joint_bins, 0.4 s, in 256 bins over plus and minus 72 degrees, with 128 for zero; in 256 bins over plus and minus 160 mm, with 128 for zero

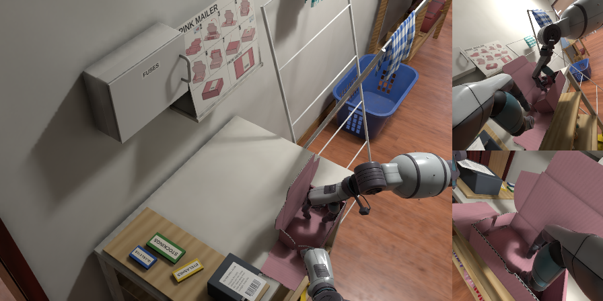R joints 25 37 -41 118 17 -65 30, 549 -97 804, 4 1 -100, 93 37 4, 19, tips 21 31 152, 23 86 155, 8 54 93. L joints 29 67 -61 130 -10 -20 58, 462 124 877, 35 -31 -88, -62 63 -47, 3, tips 22 -41 152, 24 -74 153, 8 -54 91. Torso joints 543. Base. Camera 249 826 2094, 41 -55 -73, -80 -60 0

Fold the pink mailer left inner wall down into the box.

128 128 128 127 128 129 128 0 128 140 126 129 116 126 128 127 125 142 130 112 132 133 120 100 0 128 125 128 128 131 128 128 128 127 127 128 128 128
